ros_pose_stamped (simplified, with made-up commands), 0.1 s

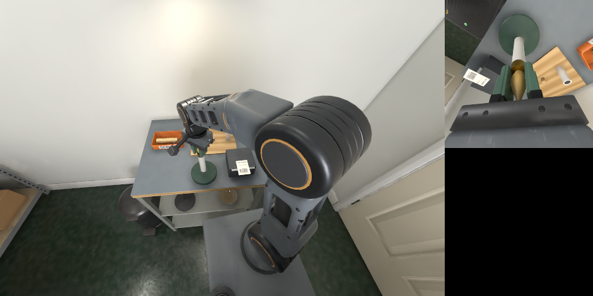R 390 166 178, -1 0 -100, 67 75 0, 21. Base. Camera 14 152 652, 61 -12 -78, -19 -98 0
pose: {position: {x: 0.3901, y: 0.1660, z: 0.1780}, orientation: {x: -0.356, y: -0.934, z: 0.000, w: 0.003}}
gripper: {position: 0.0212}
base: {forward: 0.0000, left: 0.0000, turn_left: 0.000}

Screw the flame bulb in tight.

pose: {position: {x: 0.3899, y: 0.1652, z: 0.1779}, orientation: {x: -0.568, y: -0.823, z: 0.004, w: 0.001}}
gripper: {position: 0.0125}
